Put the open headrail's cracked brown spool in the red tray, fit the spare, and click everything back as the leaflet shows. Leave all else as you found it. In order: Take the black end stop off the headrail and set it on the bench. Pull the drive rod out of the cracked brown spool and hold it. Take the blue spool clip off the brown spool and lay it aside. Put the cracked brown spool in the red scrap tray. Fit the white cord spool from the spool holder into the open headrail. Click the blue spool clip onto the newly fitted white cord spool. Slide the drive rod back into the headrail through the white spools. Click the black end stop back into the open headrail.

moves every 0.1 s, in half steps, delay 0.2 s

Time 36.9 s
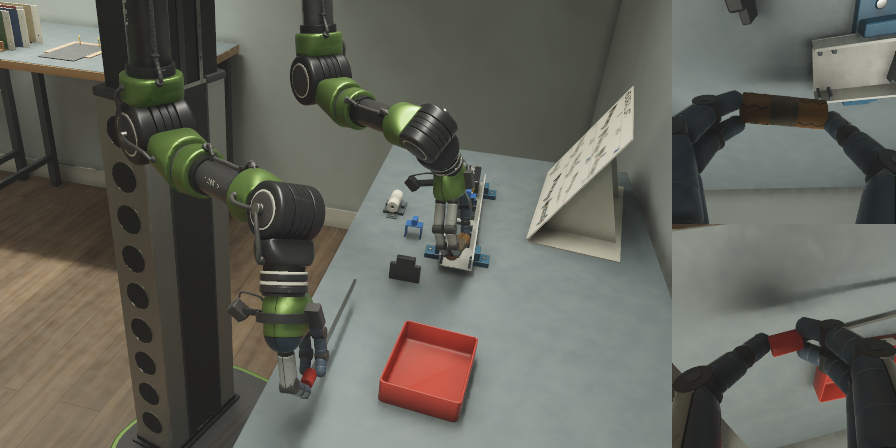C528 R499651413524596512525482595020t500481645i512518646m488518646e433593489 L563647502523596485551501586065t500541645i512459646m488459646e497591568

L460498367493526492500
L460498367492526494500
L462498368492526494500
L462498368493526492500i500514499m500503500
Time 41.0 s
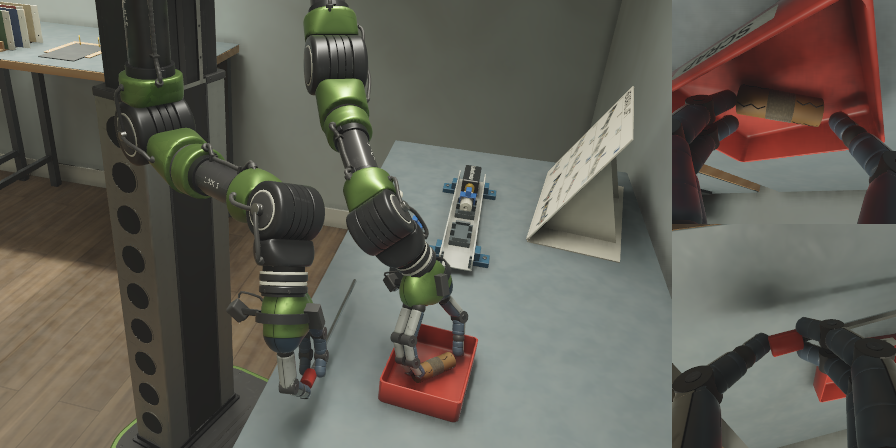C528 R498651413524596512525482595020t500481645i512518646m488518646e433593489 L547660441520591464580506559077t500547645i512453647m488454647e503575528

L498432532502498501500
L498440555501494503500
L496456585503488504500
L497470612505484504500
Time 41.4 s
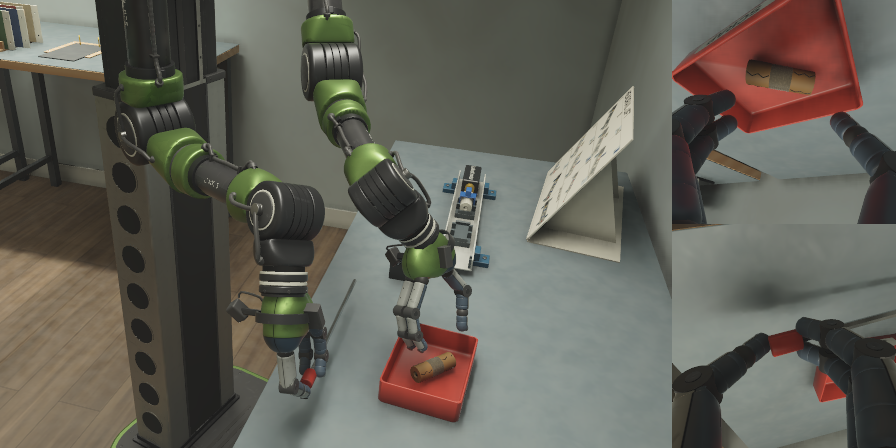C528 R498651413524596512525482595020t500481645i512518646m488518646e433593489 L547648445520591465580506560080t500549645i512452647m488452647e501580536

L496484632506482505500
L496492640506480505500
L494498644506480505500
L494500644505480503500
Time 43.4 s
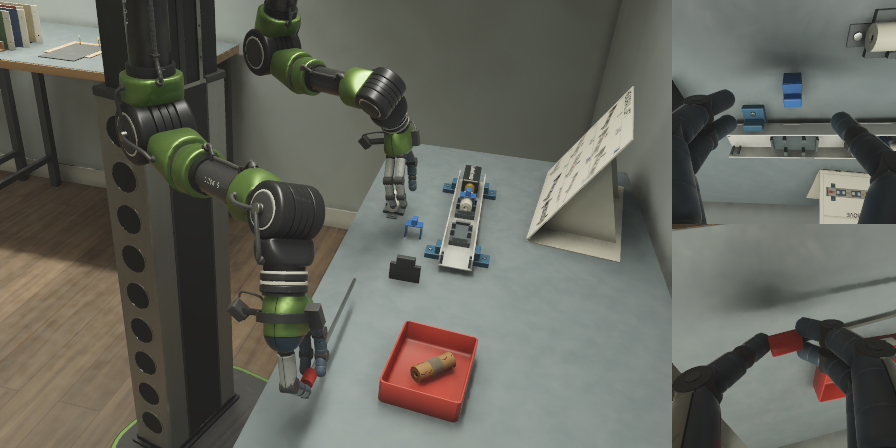C528 R499651414524596512525482595020t500481645i512518646m488518646e433593489 L543645557519598489537503593080t500549645i512452647m488452647e464586607

L494514622507482503500
L497524598505486503500
L498536568
L499542544
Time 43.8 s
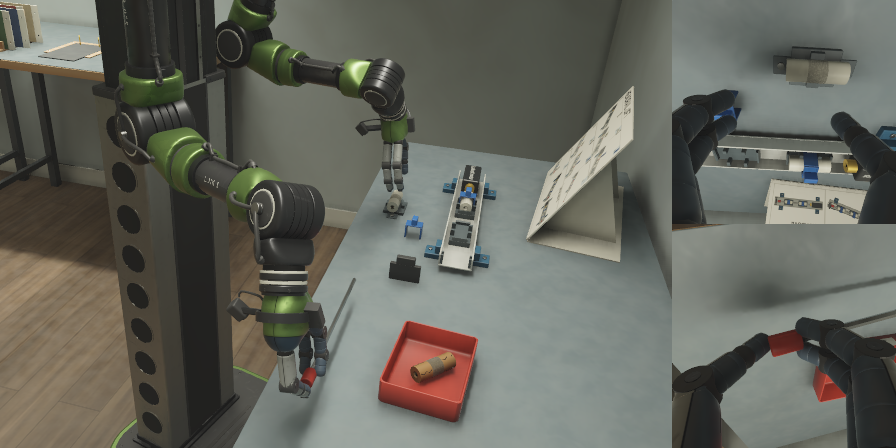C528 R498651414524596512525482595020t500481645i512518646m488518646e433593489 L542646578517598494527501596080t500549645i512452647m488452647e450583601

L500534522503498499500
hold
hold
hold
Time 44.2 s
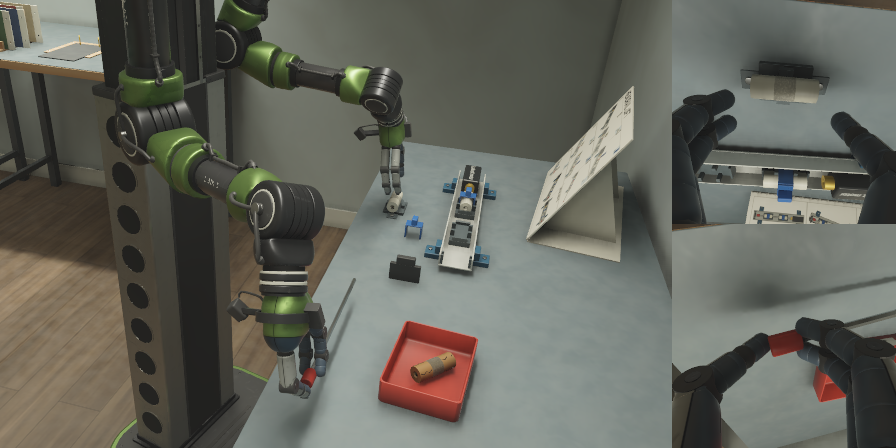C528 R498651414524596512525482595020t500481645i512518646m488518646e433593489 L542652583517598495526500597080t500549645i512452647m488452647e448582597

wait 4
L498500499
hold
hold
hold
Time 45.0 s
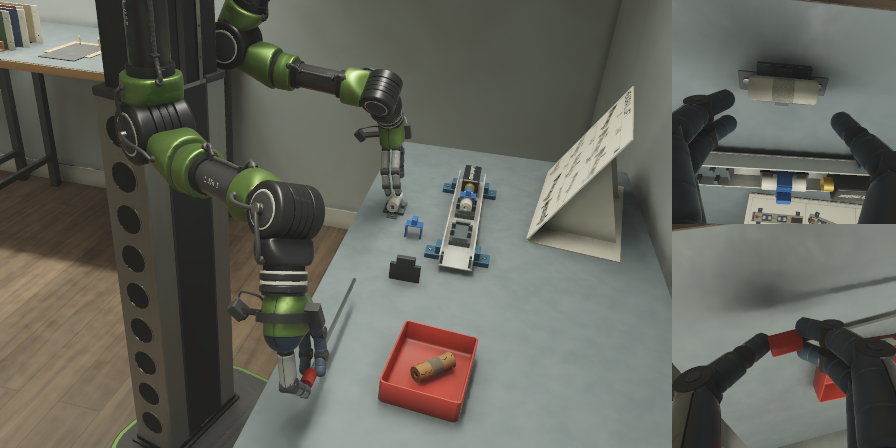C528 R498651414524596512525482595020t500481645i512518646m488518646e433593489 L542652583517598496525500597080t500549645i512452647m488452647e448582597

L497518501
L497538501
L497552501
L499552502
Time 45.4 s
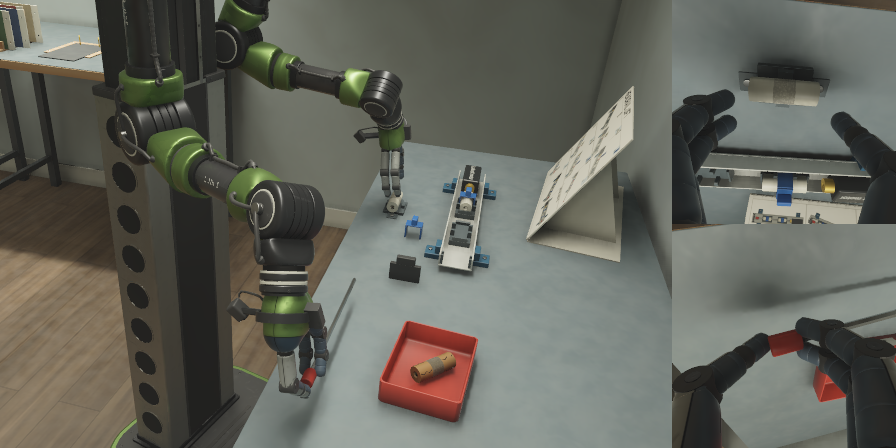C528 R498651414524596512525482595020t500481645i512518646m488518646e433593489 L542654583517598496525500597080t500549645i512452647m488452647e448582598

L499536502
hold
hold
Lt500495500i500504500m500504500
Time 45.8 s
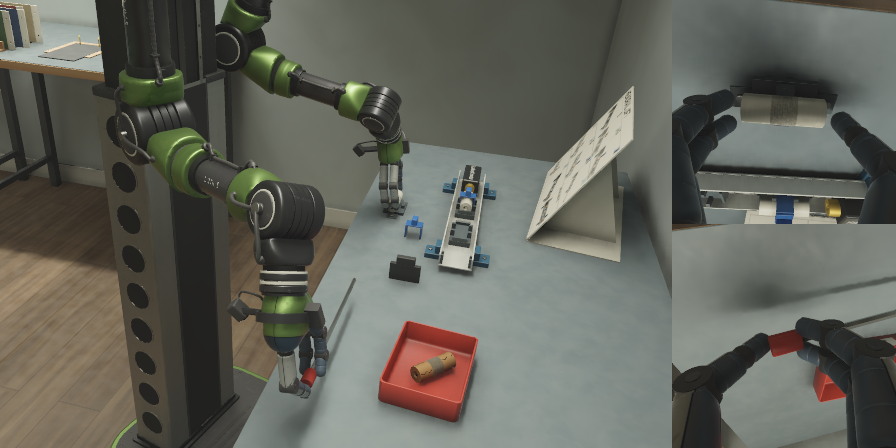C528 R499651414524596512525482595020t500481645i512518646m488518646e433593489 L542661583517598496525500597080t500549645i512452647m488452647e450583597

Li500505500m500505500
Lt500495500m500505500
Lt500495500i500505500m500505500
Lt500495500i500505500m500505500
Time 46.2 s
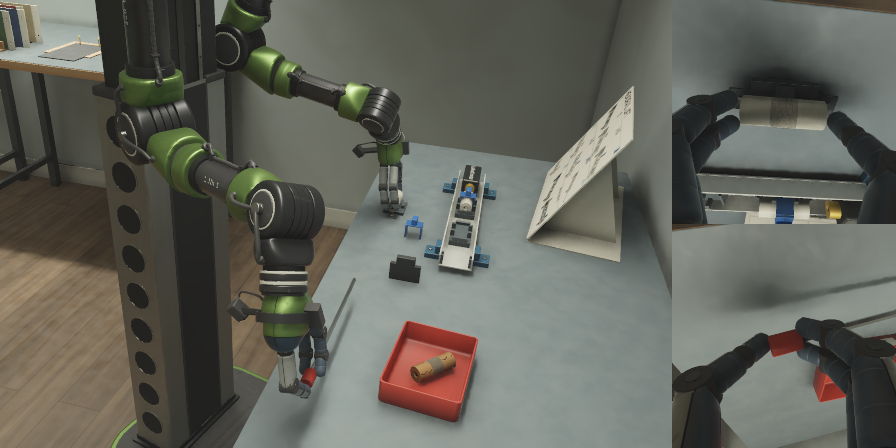C528 R498651414524596512525482595020t500481645i512518646m488518646e433593489 L542662583517598496525500597073t500545645i512455647m488455647e450583597

Lt500495500i500505500m500505500
Lt500498500i500501500m500501500
Lt500493500i500505500m500505500
Lt500488499i500508499m500508499
Lt500487498i500510499m500510499
Lt500487498i500511499m500511499
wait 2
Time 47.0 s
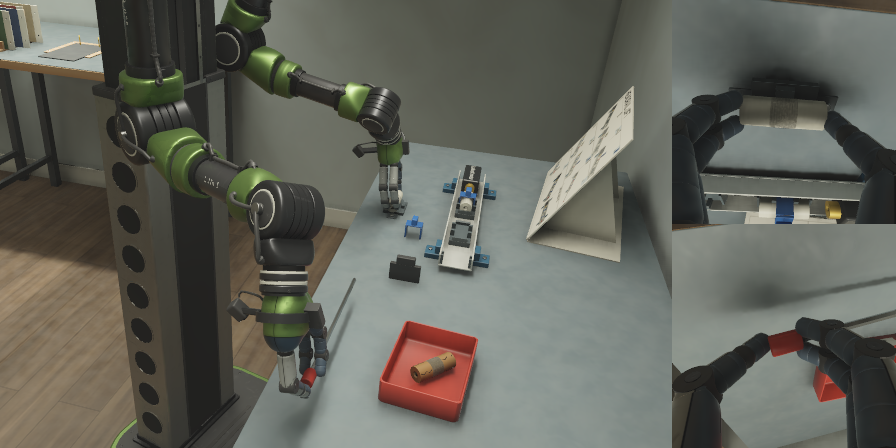C528 R498651414524596512525482595020t500481645i512518646m488518646e433593489 L542662583517598496525500597065t500541645i512458647m488459647e450583597

L500480500
L500462500
L503446495
L508442488
L518444477498500499500
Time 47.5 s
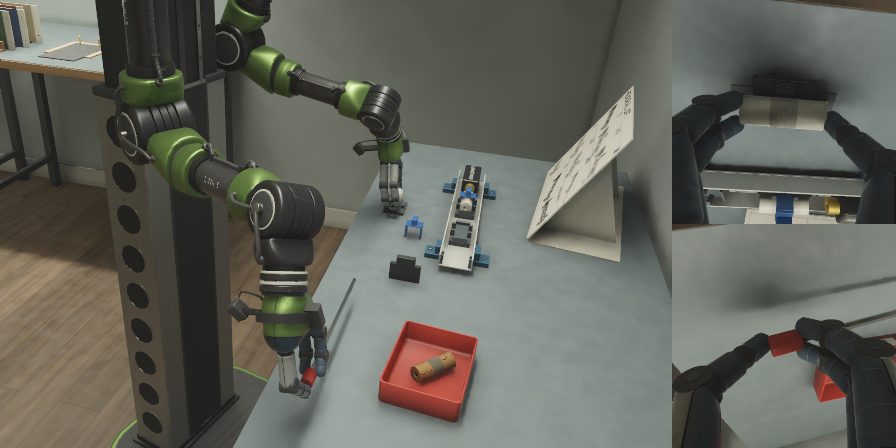C528 R498651414524596512525482595020t500481645i512518646m488518646e433593489 L542659583517598496525500597065t500540645i512458647m488459647e449583597

L530450466497500501500
L548462443
L567472421495500502500
L579484405495500502500
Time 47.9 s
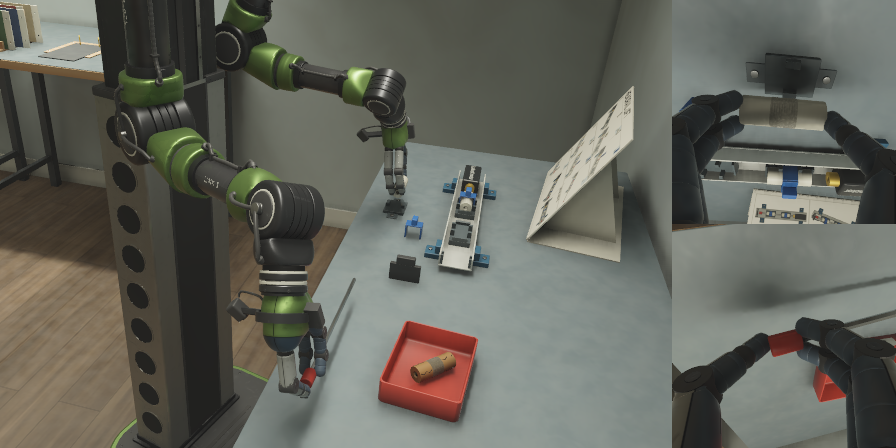C528 R498651414524596512525482595020t500481645i512518646m488518646e433593489 L545649579517598495525500597065t500540645i512458647m488459647e454585598

L585492399495500502500
L586496397495500502500
L583500398493500501500
L576504408
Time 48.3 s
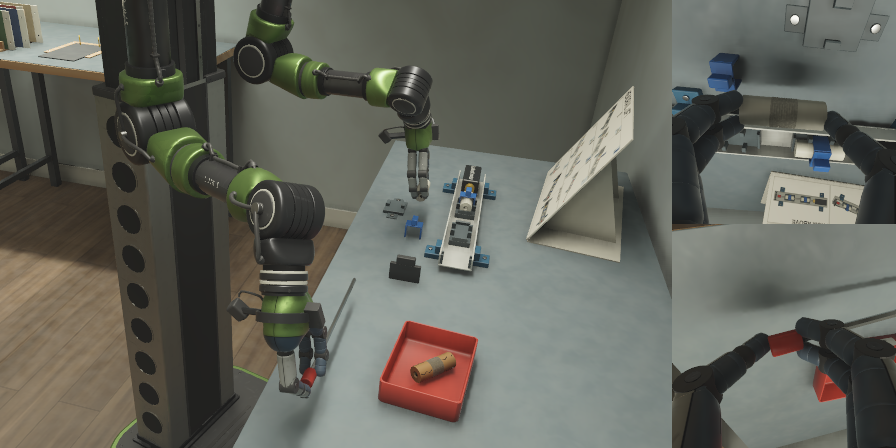C528 R499651414524596512525482595020t500481645i512518646m488518646e433593489 L558647564516598493525503597065t500540645i512458647m488459647e472591593

L564512422495500502500
L548522443
L532530462
L517524479498500499500
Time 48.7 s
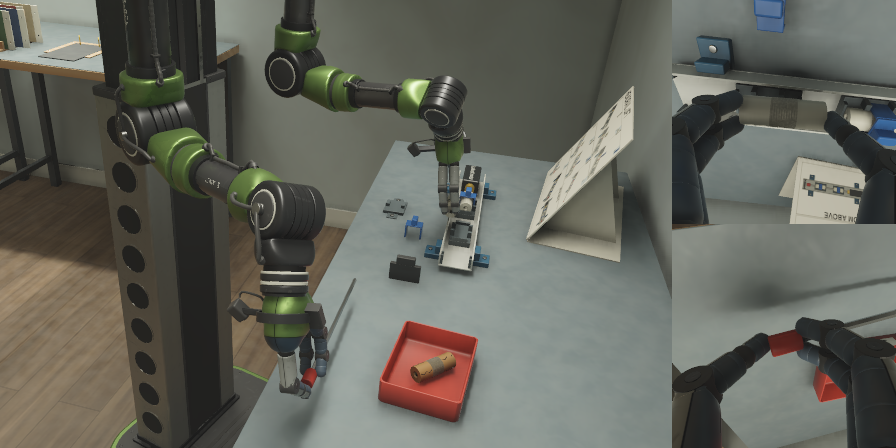C528 R499651414524596512525482595020t500481645i512518646m488518646e433593489 L571648549516598490525506597065t500540645i512458647m488459647e487593584

hold
hold
L497500501
hold
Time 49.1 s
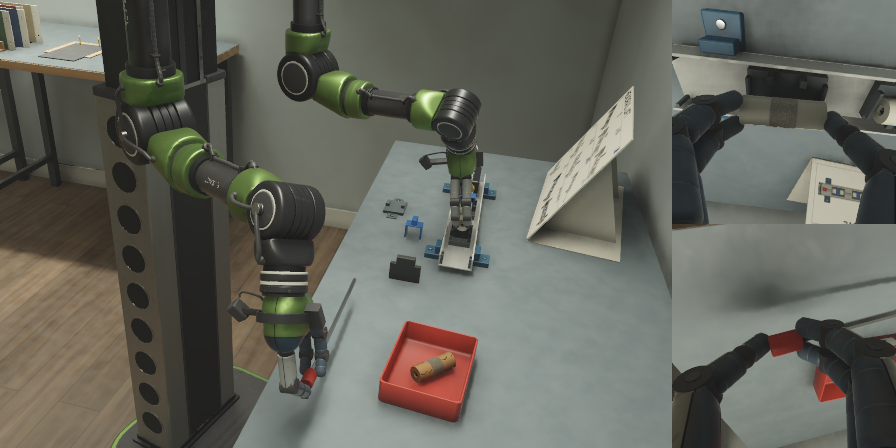C528 R499651414524596512525482595020t500481645i512518646m488518646e433593489 L574652545515598490525506597065t500540645i512458647m488459647e489593582

hold
hold
L499504502
L499510502
L499514502
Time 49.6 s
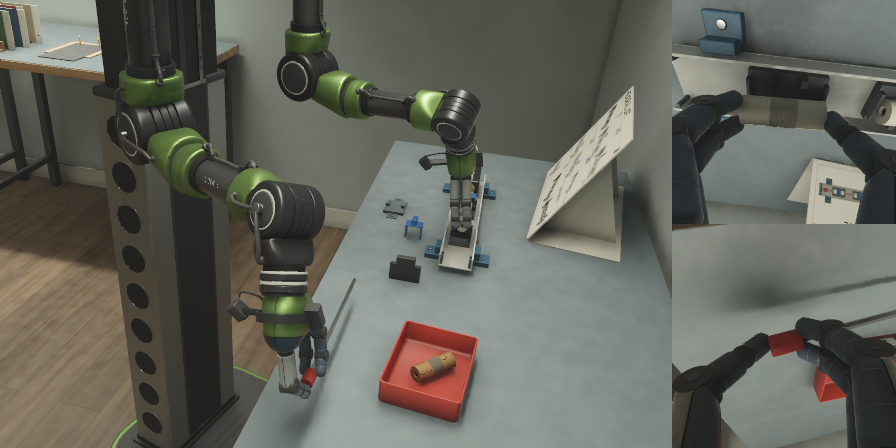C528 R499651414524596512525482595020t500481645i512518646m488518646e433593489 L574652545516598489525506597065t500540645i512458647m488459647e489593582

L499512502
L498508504
L499506506
L498508504504500497500
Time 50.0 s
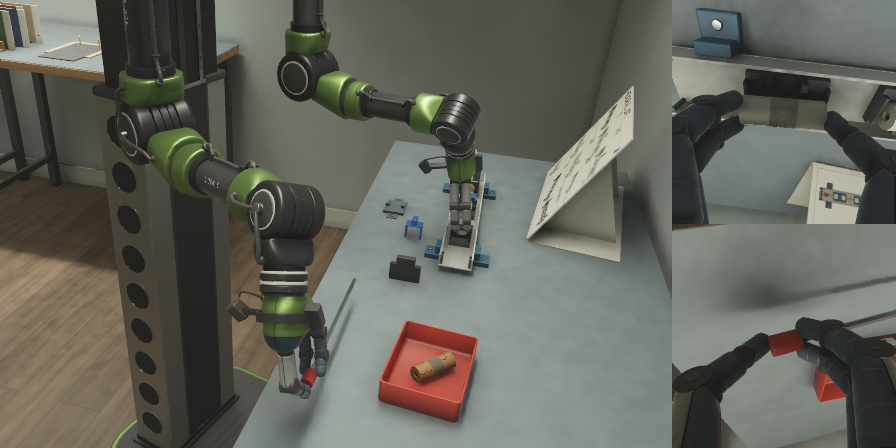C528 R499651414524596512525482595020t500481645i512518646m488518646e433593489 L574654545516598489525506597065t500540645i512458647m488459647e489593582

L497508501508500497500
L497510496511500496500
L499510497511500496500
L499508497
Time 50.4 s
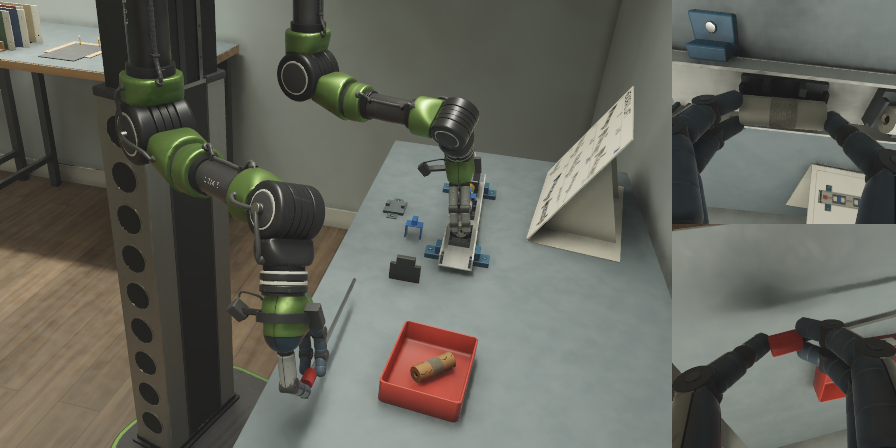C528 R498651414524596512525482595020t500481645i512518646m488518646e433593489 L574656545517598492525504597065t500540645i512458647m488459647e489593582

hold
hold
hold
Lt500494500i500506500m500506500
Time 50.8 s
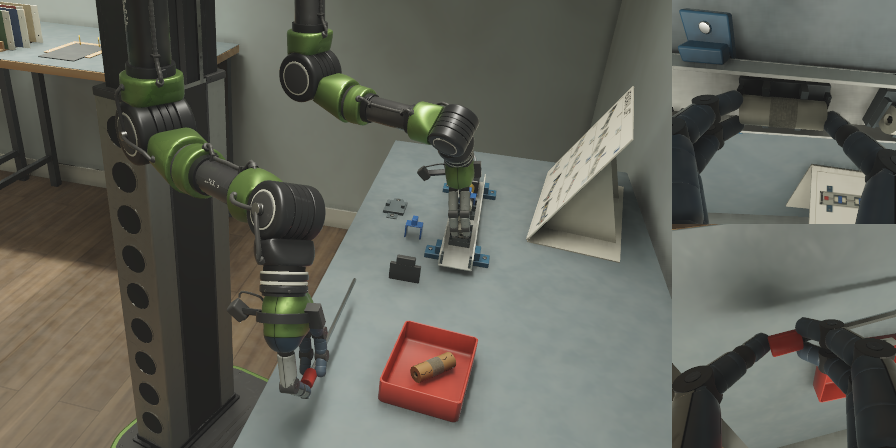C528 R499651414524596512525482595020t500481645i512518646m488518646e433593489 L574657545518598496525500597065t500540645i512458647m488459647e491593581

Lt500501500i500501500m500501500
Lt500501500i500498500m500498500
Lt500502500i500497500m500497500
Lt500503500i500496500m500496500
Lt500505500i500496500m500496500
Li500498500m500498500
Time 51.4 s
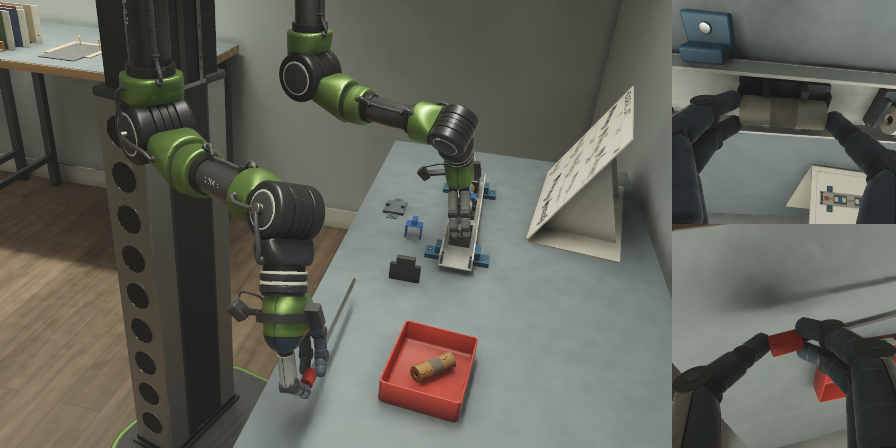C528 R499651414524596512525482595020t500481645i512518646m488518646e433593489 L574657545518598496525500597069t500543645i512456647m488457647e491593581

hold
hold
hold
L496476503
L492456503502502501500t500495500i500504500m500504500
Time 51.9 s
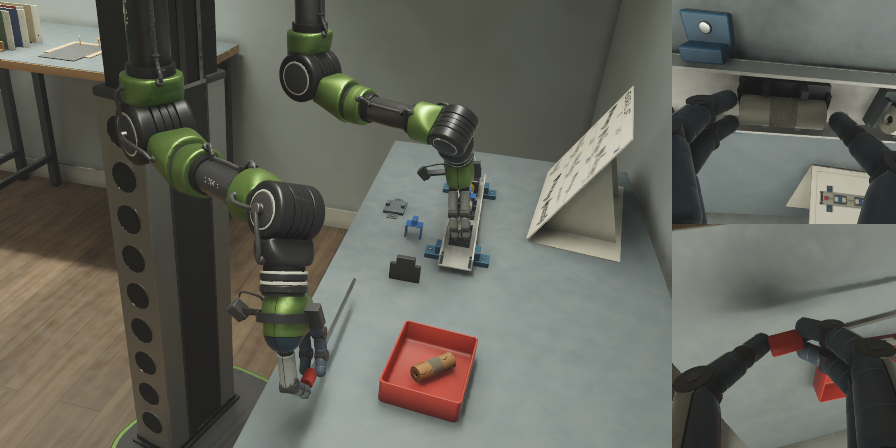C528 R499651414524596512525482595020t500481645i512518646m488518646e433593489 L574657545518598496525500597077t500547645i512454647m488454647e491593581

L481450506502512501500t500488500i500512500m500512500
L471460510504528502500t500488500
L465474512505548503500t500489500i500512500m500512500
L466484510507566503500t500494499i500504499m500504499
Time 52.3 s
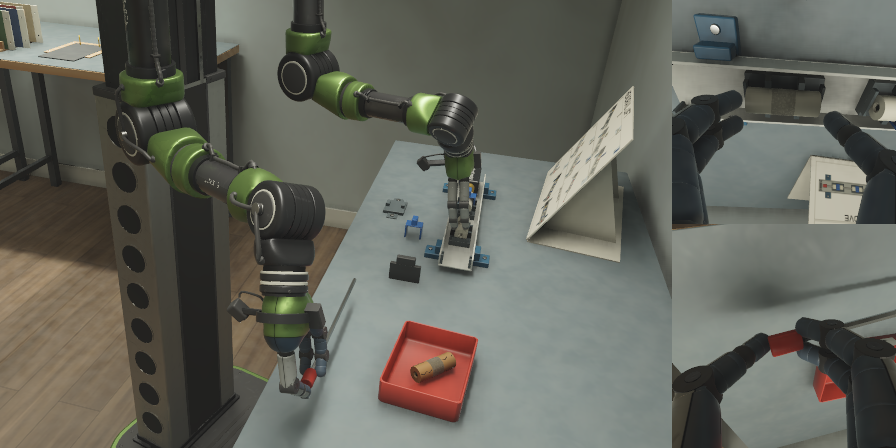C528 R499651413524596512525482595020t500481645i512518646m488518646e433593489 L572650546517598496531499595058t500538645i512462647m488462647e488593583

L466492510508578506500t500498500i500503500m500503500
L466494510508584506500t500494499i500505499m500505499
L463496511509584504500t500488497i500510498m500510498
L461498512509584504500t500498500i500502500m500502500
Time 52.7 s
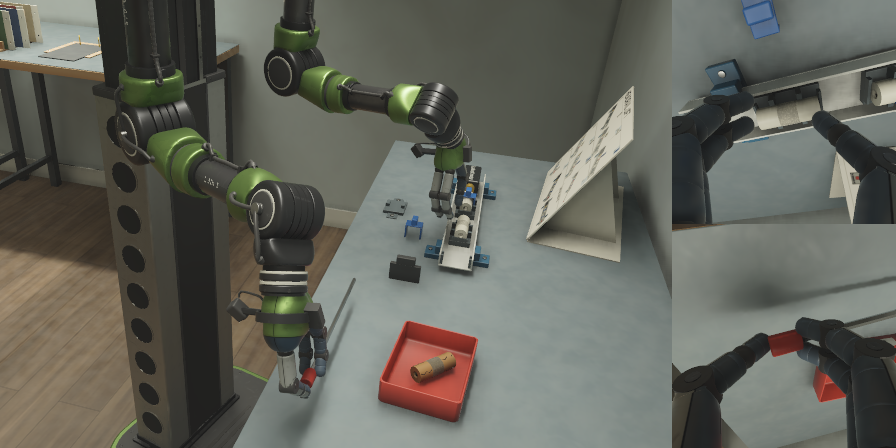C528 R498651414524596512525482595020t500481645i512518646m488518646e433593489 L566648547511599494566497575046t500532645i512468646m488468646e480592590

L458500513509584504500t500504502i500498501m500498501
L459500511508584506500t500507502
L462500510509584504500
L466502510509584504500
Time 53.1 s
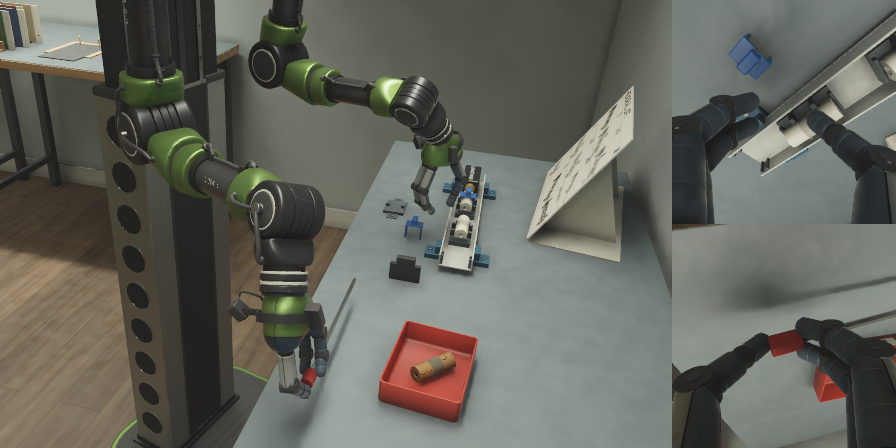C528 R498651414524596512525482595020t500481645i512518646m488518646e433593489 L560648549505600495593497536043t500530645i512471647m488471646e471590596

L469504509509584504500
L471506508506580505500
L471516510505558504500
L471522510502532501500
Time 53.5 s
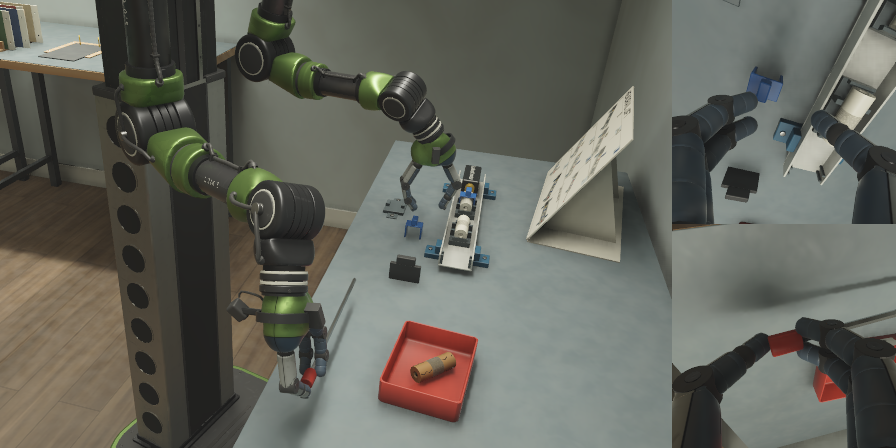C528 R499651414524596512525482595020t500481645i512518646m488518646e433593489 L555649550501600499600499494045t500532645i512470647m488470647e465588598

L476522508
hold
hold
hold
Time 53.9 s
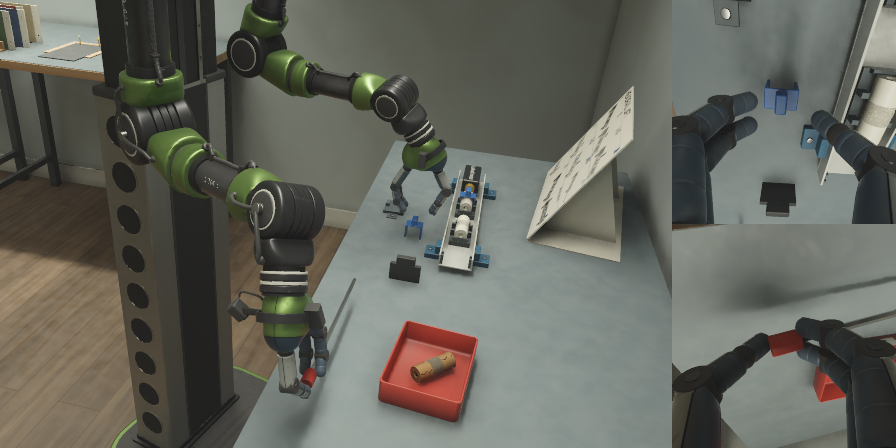C528 R498651414524596512525482595020t500481645i512518646m488518646e433593489 L550652551500600500597500475045t500532645i512470647m488470647e460587600

hold
L497520501
L497538501
L497552501
L497550501
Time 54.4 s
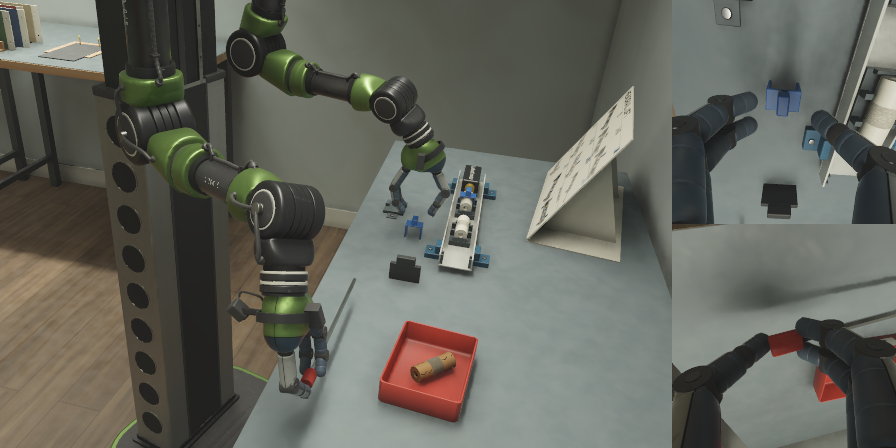C528 R499651414524596512525482595020t500481645i512518646m488518646e433593489 L550654551500600500597500475045t500532645i512470647m488470647e460587600

L497536501
hold
hold
Lt500496500i500504500m500504500
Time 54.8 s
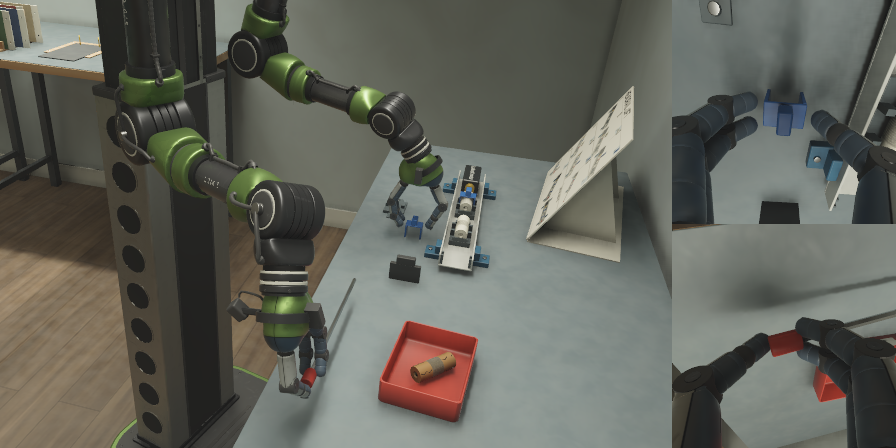C528 R499651414524596512525482595020t500481645i512518646m488518646e433593489 L550662551500600500597500475045t500532645i512470647m488470647e461587600

Lt500495500i500505500m500505500
Lt500495500i500505500m500505500
Lt500495500i500505500m500505500
Lt500495500i500505500m500505500
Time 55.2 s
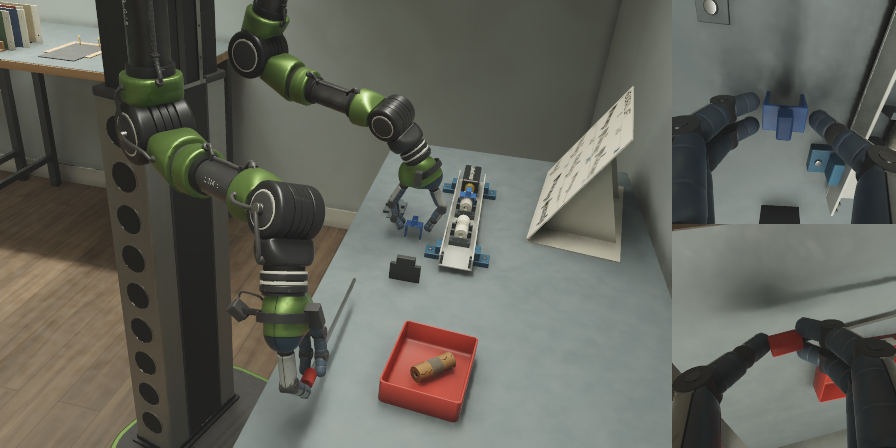C528 R498651414524596512525482595020t500481645i512518646m488518646e433593489 L550662551500600500597500475038t500528645i512474647m488474647e461587600

Lt500499500i500502500m500502500
Lt500492497i500506498m500506498
Lt500483494i500513496m500513496
Lt500476490i500518493m500518493
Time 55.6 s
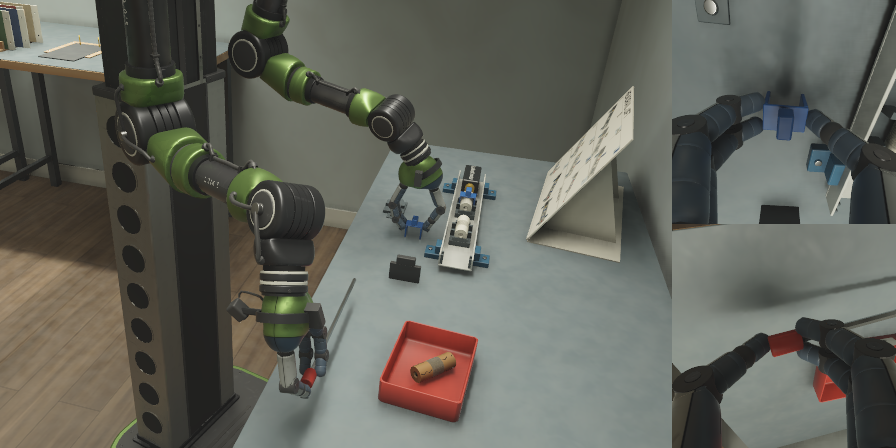C528 R498651414524596512525482595020t500481645i512518646m488518646e433593489 L550662551500600500597500475033t500526646i512476647m488476647e461587600

Lm500518494
Li500519494m500519494
Lt500478492
hold
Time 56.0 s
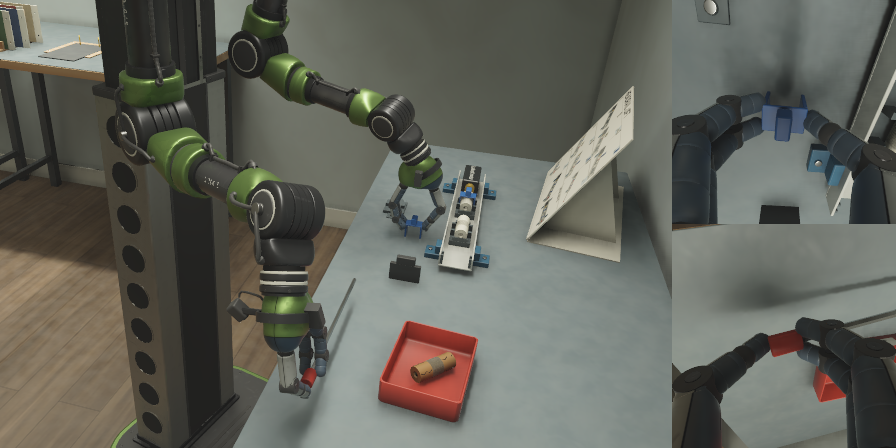C528 R499651414524596512525482595020t500481645i512518646m488518646e433593489 L550662551500600500597500475030t500524644i512477646m488477646e461587600

hold
L499480502
L502460501
L504442500
L508436497
L518438495503500499500
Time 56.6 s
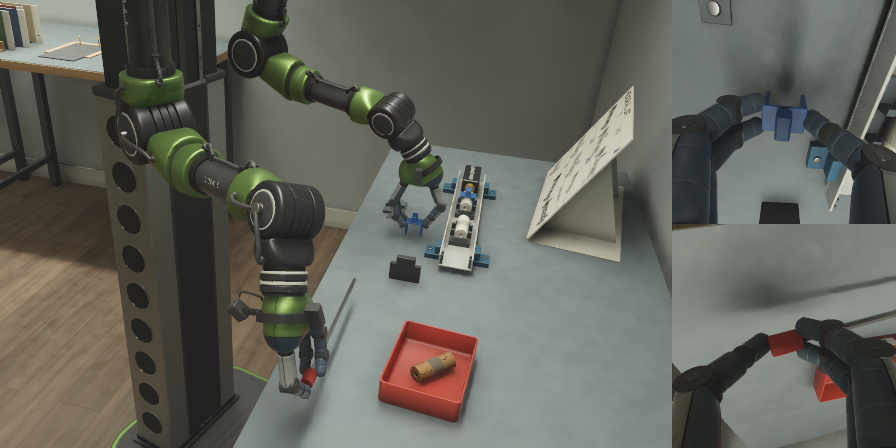C528 R499651414524596512525482595020t500481645i512518646m488518646e433593489 L550658551500600500597500475030t500524644i512477646m488477646e461587600

L532442489507500499500
L559452480515500496500
L583464471523500493500
L594482468528500493500
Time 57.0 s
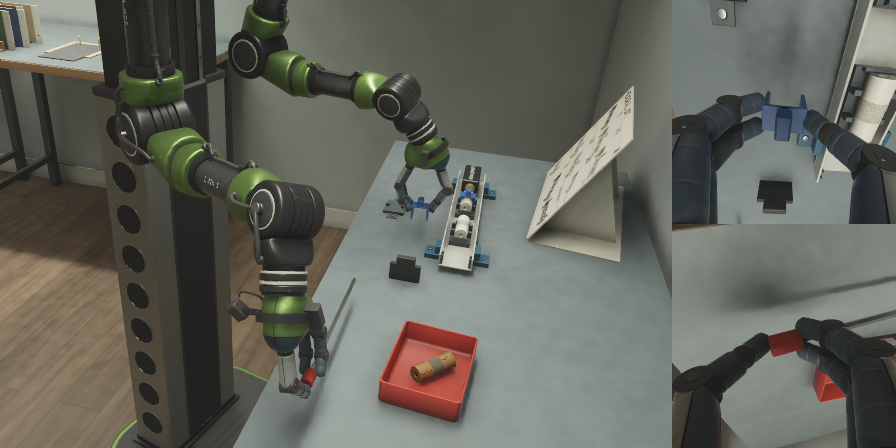C528 R498651414524596512525482595020t500481645i512518646m488518646e433593489 L554648550501600502597500475030t500524644i512477646m488477646e465588598

L593496469528500493500
L572510475521500494500
L551518482
L526516493
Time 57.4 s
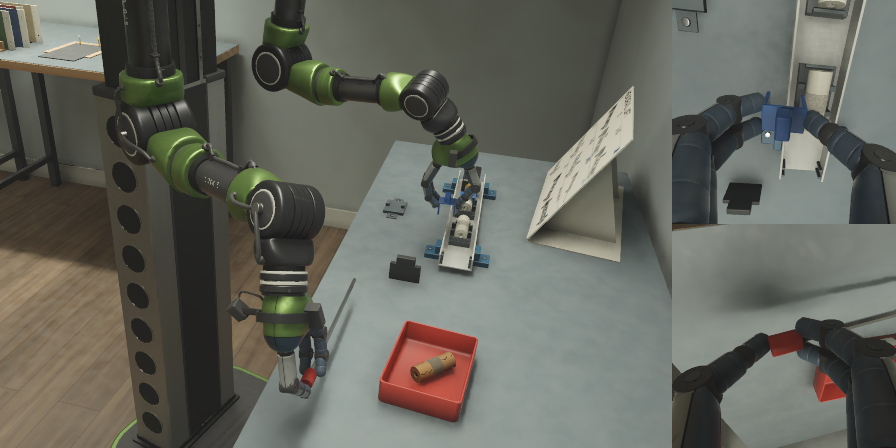C528 R499651414524596512525482595020t500481645i512518646m488518646e433593489 L569646545504599517597501475030t500524644i512477646m488477646e480592589

hold
L502504501
hold
hold
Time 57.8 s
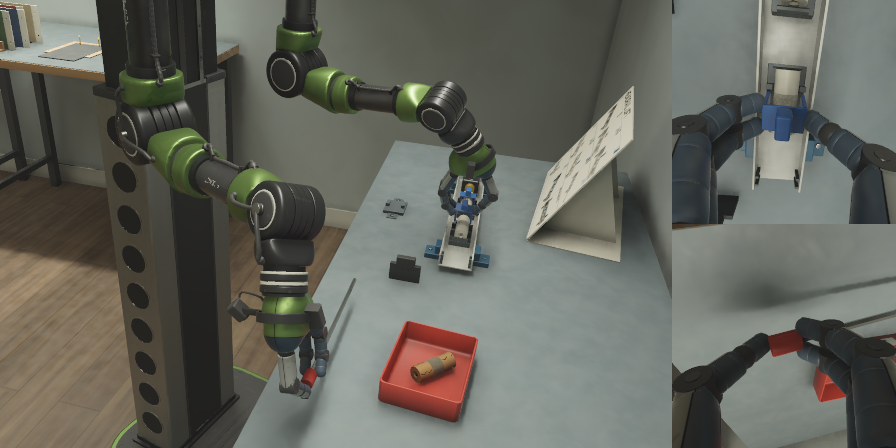C528 R498651414524596512525482595020t500481645i512518646m488518646e433593489 L574648544505598520597500475030t500524644i512477646m488477646e483593587

hold
L499506502501498503500
L499514502500496504500
L499520502
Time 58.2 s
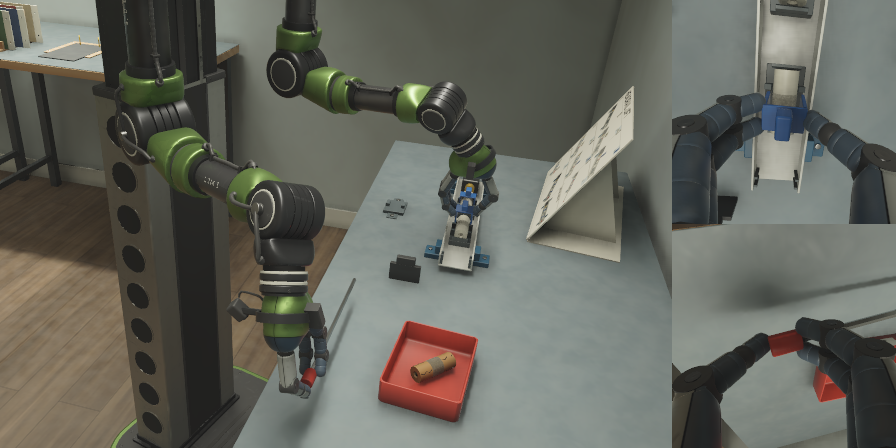C528 R499651414524596512525482595020t500481645i512518646m488518646e433593489 L574648544505598520597500475030t500524644i512477646m488477646e483593586

L500520500501498503500
L500514500
L498508499
L496504498t500479493i500519493m500519493
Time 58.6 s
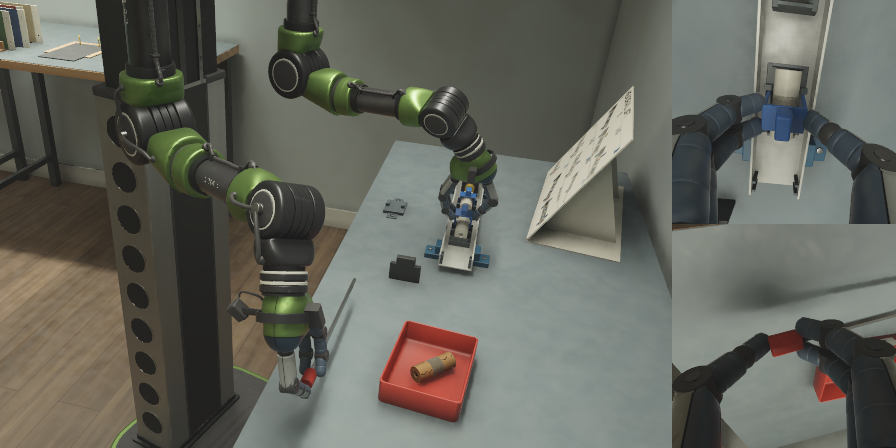C528 R499651414524596512525482595020t500481645i512518646m488518646e433593489 L574652544502598521597503477030t500524644i512477646m488477646e485593585

L495502496498500499500
L496504498493500501500
L498504504488500503500
L500506509479500506500
